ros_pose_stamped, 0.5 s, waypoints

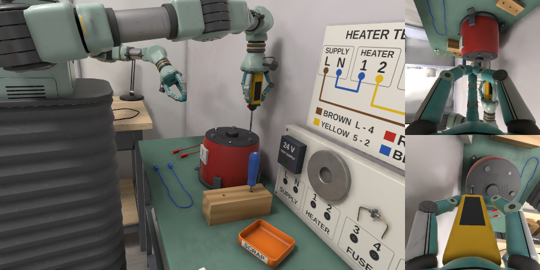R 654 -64 306, 6 -1 -100, -90 43 -6, 39, tips 0 -30 146, 23 16 146, -21 12 145. L 475 153 268, 25 -73 -64, 71 59 -38, 0, tips 0 8 146, 6 -4 147, -7 -3 147. Base. Camera 149 -770 481, 39 85 -35, 92 -40 5
right_pose: {position: {x: 0.6537, y: -0.0644, z: 0.3062}, orientation: {x: -0.532, y: 0.846, z: -0.019, w: 0.021}}
right_gripper: {position: 0.0388}
right_thumb: {thumb_x: 0.0000, thumb_y: -0.0297, thumb_z: 0.1456}
right_index: {index_x: 0.0235, index_y: 0.0156, index_z: 0.1458}
right_middle: {middle_x: -0.0214, middle_y: 0.0116, middle_z: 0.1451}
left_pose: {position: {x: 0.4747, y: 0.1530, z: 0.2676}, orientation: {x: 0.316, y: 0.849, z: -0.327, w: 0.270}}
left_gripper: {position: 0.0000}
left_thumb: {thumb_x: 0.0000, thumb_y: 0.0079, thumb_z: 0.1463}
left_index: {index_x: 0.0064, index_y: -0.0037, index_z: 0.1469}
left_middle: {middle_x: -0.0066, middle_y: -0.0033, middle_z: 0.1468}
base: {forward: 0.0000, left: 0.0000, turn_left: 0.000}

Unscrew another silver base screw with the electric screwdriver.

right_pose: {position: {x: 0.6539, y: -0.0645, z: 0.2969}, orientation: {x: -0.533, y: 0.846, z: -0.018, w: 0.018}}
right_gripper: {position: 0.0239}
right_thumb: {thumb_x: 0.0005, thumb_y: 0.0002, thumb_z: 0.1314}
right_index: {index_x: -0.0111, index_y: -0.0061, index_z: 0.1218}
right_middle: {middle_x: 0.0116, middle_y: -0.0067, middle_z: 0.1223}
left_pose: {position: {x: 0.4756, y: 0.1531, z: 0.2672}, orientation: {x: 0.315, y: 0.849, z: -0.327, w: 0.269}}
left_thumb: {thumb_x: 0.0000, thumb_y: 0.0040, thumb_z: 0.1452}
left_index: {index_x: 0.0020, index_y: -0.0013, index_z: 0.1439}
left_middle: {middle_x: -0.0021, middle_y: -0.0002, middle_z: 0.1435}
